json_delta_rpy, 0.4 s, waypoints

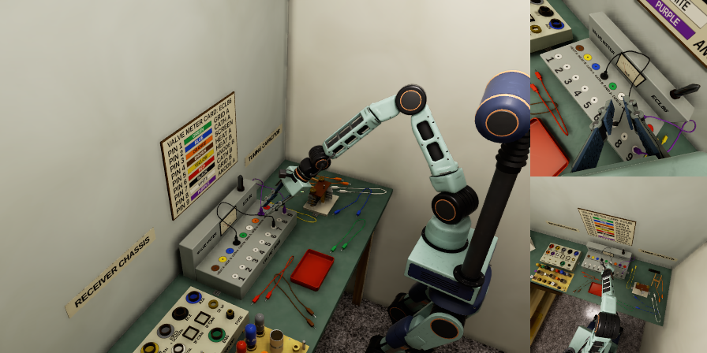R 624 178 199, 54 32 -78, 83 -36 42, 23. Base. Camera -104 1265 1226, 47 -68 -56, -83 -56 0

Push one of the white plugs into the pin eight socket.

{"arm": {"position": {"x": -27.7, "y": -97.0, "z": 2.4}, "rotation": {"roll": -21.1, "pitch": -4.0, "yaw": 16.7}}, "base": {"forward": 0.0, "left": 0.1, "turn_left": 0.0}}
